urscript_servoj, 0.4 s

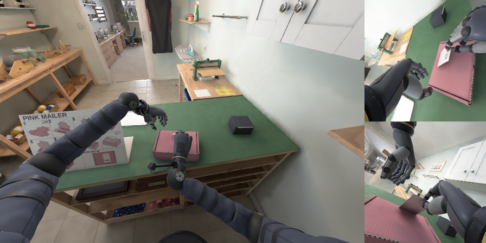R joints 17 9 -58 109 -68 -73 74, 540 -17 146, 83 -11 -54, 53 -14 84, 0, tips 16 46 122, 17 55 124, 7 45 63, -10 43 56, -22 42 51. L joints 63 33 -56 93 65 -71 -4, 601 93 160, 5 4 -100, -62 79 0, 33, tips 15 -23 124, 21 -71 125, 4 -71 125, -12 -72 121, -27 -74 109. Torso joints 737. Base. Head -3 42. Camera 134 -4 605, 74 -4 -67, -5 -100 0
servoj([0.3023, 0.1514, -1.0044, 1.8978, -1.1827, -1.2686, 1.2894]) # right
rq_move(255) # right
set_thumb([0.016, 0.046, 0.122]) # right
set_index([0.017, 0.055, 0.124]) # right
set_middle([0.007, 0.045, 0.063]) # right
set_ring([-0.010, 0.043, 0.056]) # right
set_little([-0.022, 0.042, 0.051]) # right
servoj([1.0951, 0.5705, -0.9735, 1.6189, 1.1399, -1.2408, -0.0684]) # left
rq_move(166) # left
set_thumb([0.015, -0.023, 0.124]) # left
set_index([0.021, -0.071, 0.125]) # left
set_middle([0.004, -0.071, 0.125]) # left
set_ring([-0.012, -0.072, 0.121]) # left
set_little([-0.027, -0.074, 0.109]) # left
set_torso([0.737])
set_base([0.000, 0.000, 0.0000])
set_head([-0.0529, 0.7314])

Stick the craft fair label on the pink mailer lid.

servoj([0.2491, 0.1373, -0.9974, 1.9345, -1.0565, -1.3252, 1.2060]) # right
set_thumb([0.019, 0.071, 0.108]) # right
set_index([0.024, 0.021, 0.102]) # right
set_ring([-0.010, 0.042, 0.056]) # right
set_little([-0.021, 0.042, 0.051]) # right
servoj([1.0945, 0.5700, -0.9739, 1.6178, 1.1392, -1.2400, -0.0688]) # left
set_thumb([0.015, -0.022, 0.124]) # left
set_base([0.000, 0.000, -0.0004])
